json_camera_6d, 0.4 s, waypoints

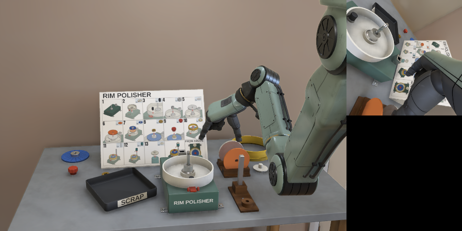R 159 72 1291, 3 75 66, -99 -4 10, 74, tips 19 -7 149, 19 119 150, 8 52 90, -13 49 79. Base. Camera 643, 1 -94 -34
{"arm": {"position": [0.159, 0.072, 1.291], "rotation": [-0.106, 0.657, -0.747, -0.994, -0.045, 0.102], "gripper": 0.074, "thumb": [0.019, -0.007, 0.149], "index": [0.019, 0.119, 0.150], "middle": [0.008, 0.052, 0.090], "ring": [-0.013, 0.049, 0.079]}, "base": [0.000, 0.000, 0.000]}

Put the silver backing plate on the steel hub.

{"arm": {"position": [0.206, 0.066, 1.346], "rotation": [0.083, 0.827, -0.556, -0.994, 0.029, -0.107], "gripper": 0.083, "thumb": [0.019, -0.013, 0.147], "index": [0.019, 0.126, 0.148], "middle": [0.008, 0.052, 0.090], "ring": [-0.013, 0.049, 0.080]}, "base": [0.000, 0.000, 0.000]}
